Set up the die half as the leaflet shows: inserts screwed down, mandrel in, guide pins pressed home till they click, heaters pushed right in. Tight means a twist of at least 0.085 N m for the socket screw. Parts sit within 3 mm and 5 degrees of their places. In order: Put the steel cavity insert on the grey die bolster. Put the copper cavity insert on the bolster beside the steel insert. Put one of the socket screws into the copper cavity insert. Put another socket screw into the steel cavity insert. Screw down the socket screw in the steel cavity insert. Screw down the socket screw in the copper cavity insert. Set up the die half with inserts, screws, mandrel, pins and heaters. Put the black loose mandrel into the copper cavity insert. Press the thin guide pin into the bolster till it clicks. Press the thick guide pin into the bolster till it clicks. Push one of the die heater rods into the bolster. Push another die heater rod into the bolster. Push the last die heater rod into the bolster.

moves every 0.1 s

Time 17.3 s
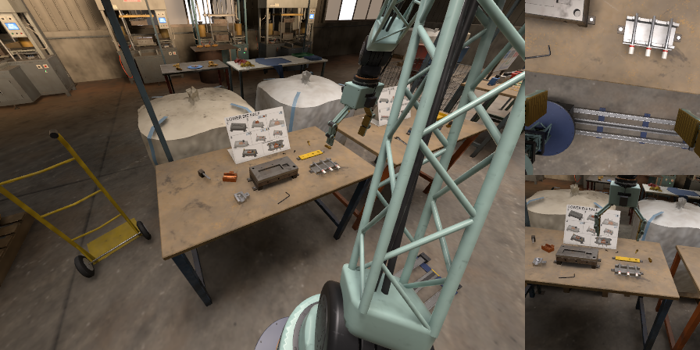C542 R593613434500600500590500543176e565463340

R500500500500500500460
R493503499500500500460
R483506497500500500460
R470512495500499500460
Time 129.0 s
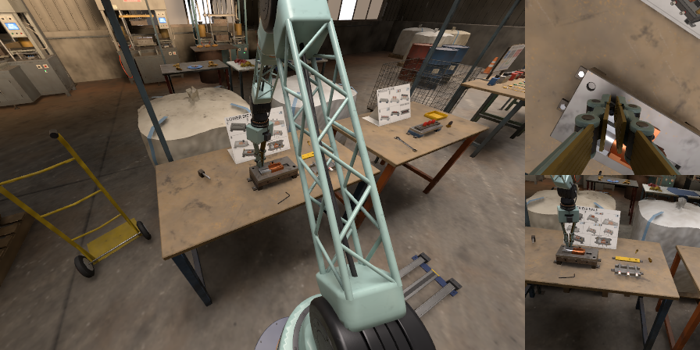C542 R495667460500600500571500570008e514497381

R503500502500542500500
R504500502500543500500
R504500501500543500500
R504500501500543499500
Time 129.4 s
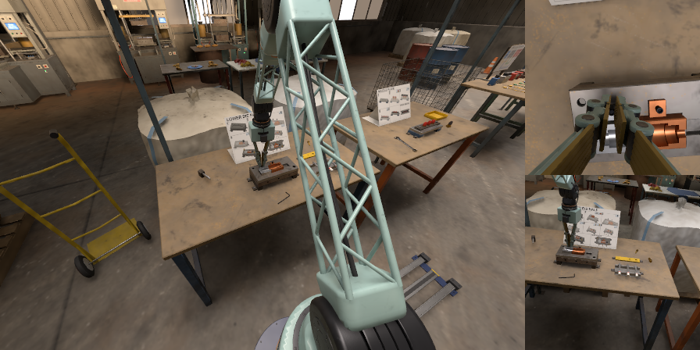C542 R497667461499600500599501515007e515497382

R503500500500534499510
R502500500500517499506
R500500500500496500500
R497500500500475500500
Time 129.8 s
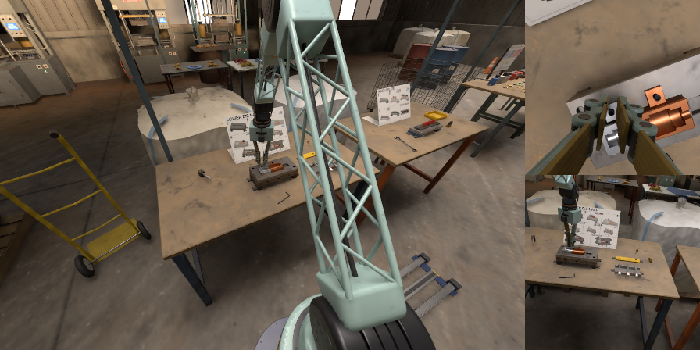C542 R497667461499600500600501500014e515497382

R496500500500461500500
R496500499501457499500
R497500498501457500500
R496499497500457500500
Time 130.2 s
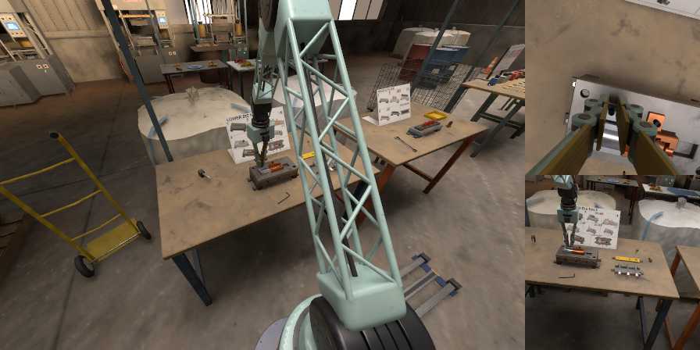C542 R496667461500600500581500558014e514497381

R497500498500457500486
R497501498500468500500
hold
R501500500500508500500
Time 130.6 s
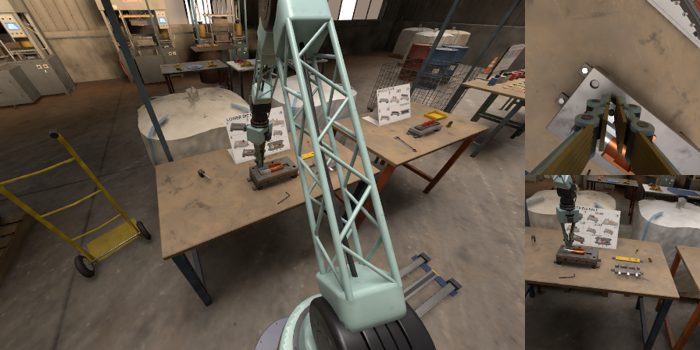C542 R495667460500600500556500583008e514497381

R502500502500528500500
R503500502500540500500
R504500502500543500500
R504500502500544500500
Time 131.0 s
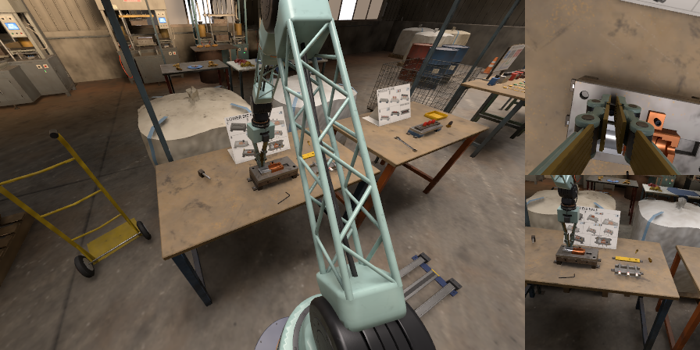C542 R496667461499600500591500541008e514497381

R504500501500544500500
R504500500500543499510
R503500500500530499505
hold
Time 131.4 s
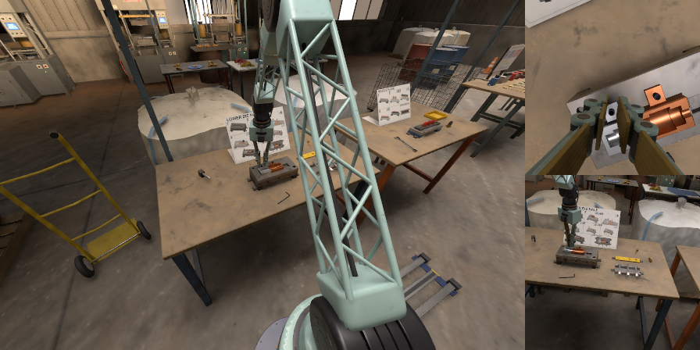C542 R498667461500600500600500492014e515497382

R499500500500489500500
R497500500500469500500
R496500500500459500500
R496500499501457500500
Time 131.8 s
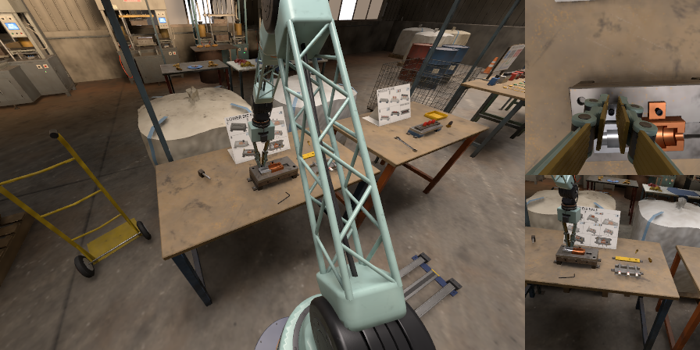C542 R496667461500600500594500535014e515497382

R496500498501457500500
R497500497500457500500
R497500497500460500500
R498500498500474500500
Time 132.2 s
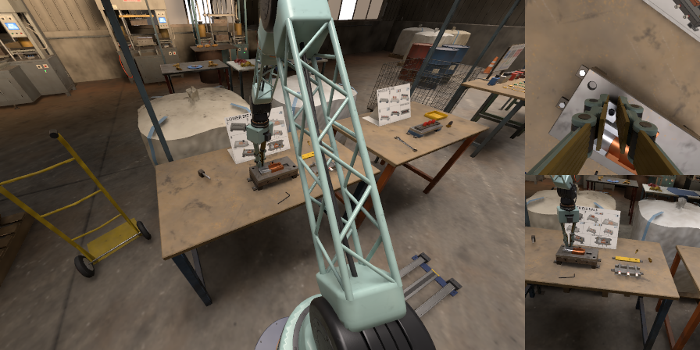C542 R495667460500600500558500581014e514497381

R499499499500490500500
hold
R501500500500500500500
hold
R500500500500500500486
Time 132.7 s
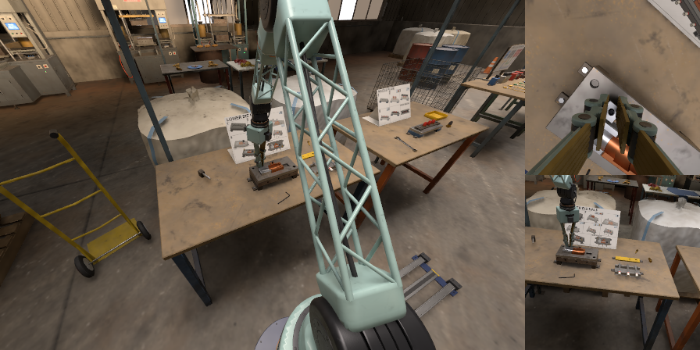C542 R495667460500600500555500584014e514497381

hold
R500500500500503500500
R501500501500516500500
R502500502500532500500
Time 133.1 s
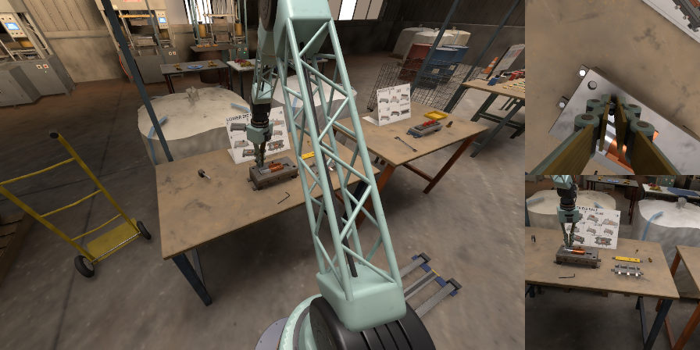C542 R495667460500600500567500574008e514497381

R503500503500541500500
R503500502500543500500
R504500502500542500500
R504500501501543500500
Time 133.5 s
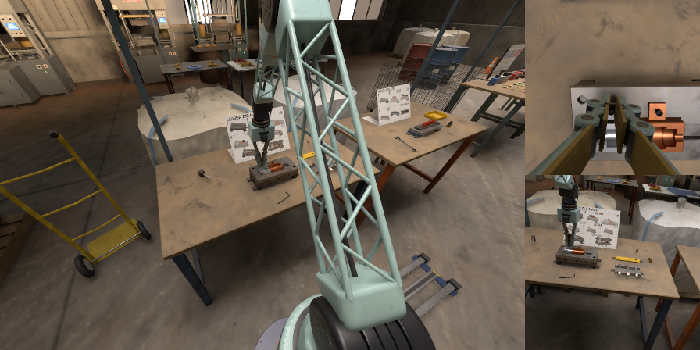C542 R497667461499600499598501522008e515497382

R504500501501540499510
R502500500500525499505
R500500500500506500500
R499500500500483500500
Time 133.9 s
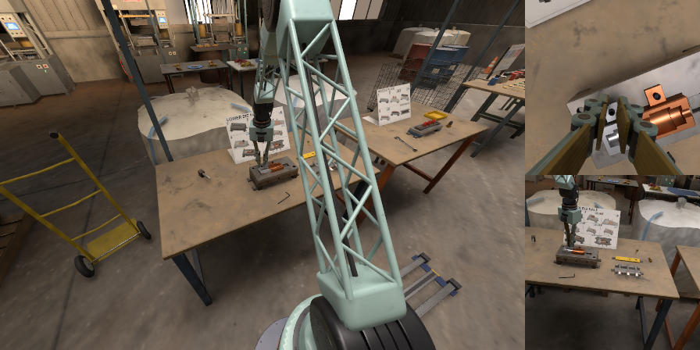C542 R497667461500600500600500496014e515497382

R497500500501466500500
R496500500500458500500
R496500498500457500500
R496500498500457500500
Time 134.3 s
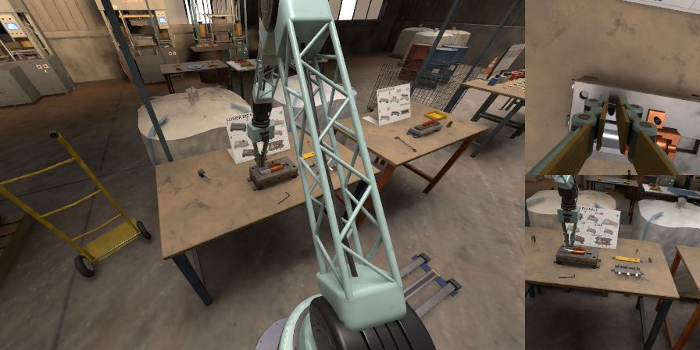C542 R496667461500600500585500553014e514497381

R497500497500457500500
R498500498500462500500
R499500499500478500500
hold
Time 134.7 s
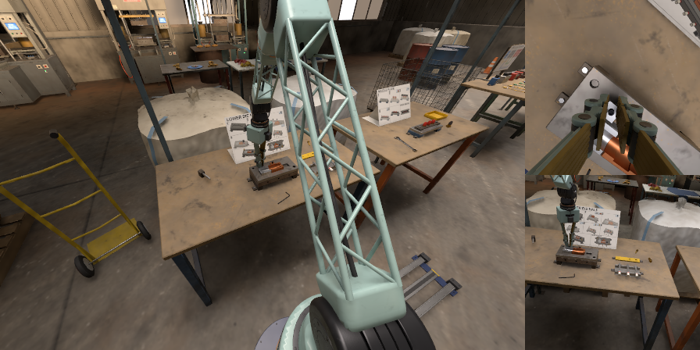C542 R495667460500600500554500584014e514497381

hold
R500500500500501500486
hold
hold
hold
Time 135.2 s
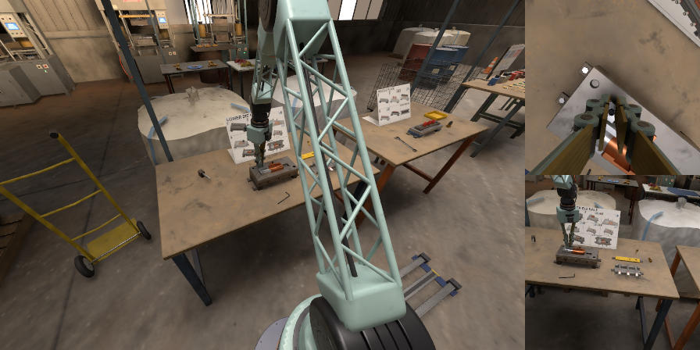C542 R495667460500600500555500584009e514497381

R500500500
hold
hold
R501500501500510500500
R501500502500524500500
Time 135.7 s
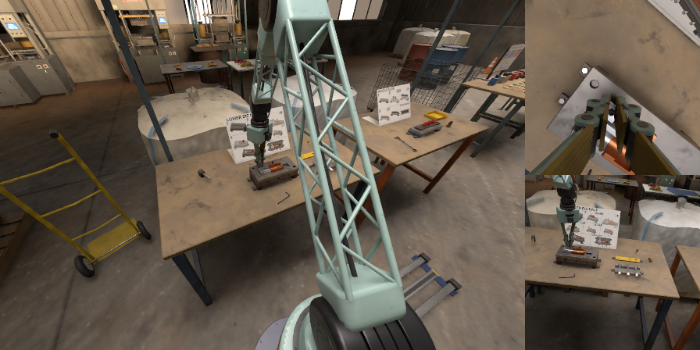C542 R495667460500600500559500581008e514497381

R502500502500533500500
R503500502501535500500
R503500501501535500500
R503500501500533499510
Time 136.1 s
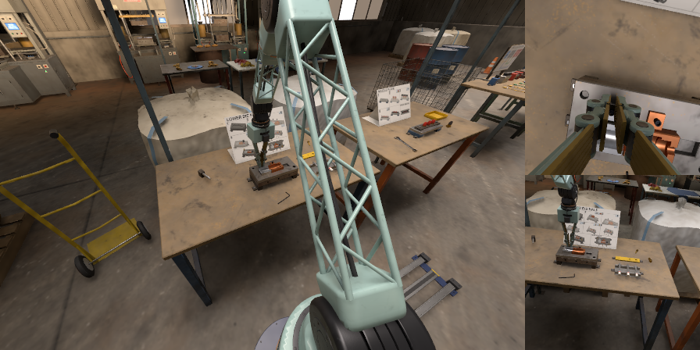C542 R496667461499600501590500543008e514497381

R502500501499524499506
R501500500500512500500
R500500500500493500500
R498500499500476500500
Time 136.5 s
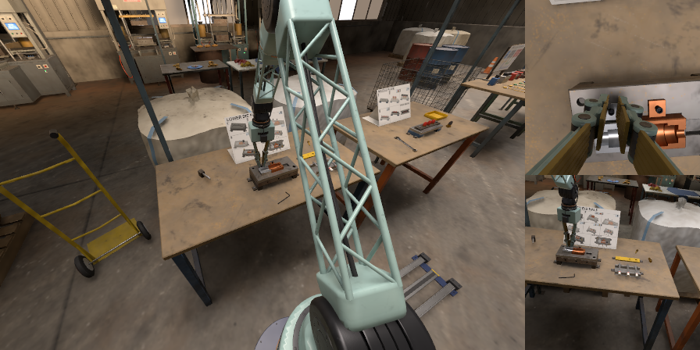C542 R497667461500600500596500527014e515497382

R496500499500467500500
R497500498500465500500
R498500498500465500500
R498500498500466500500
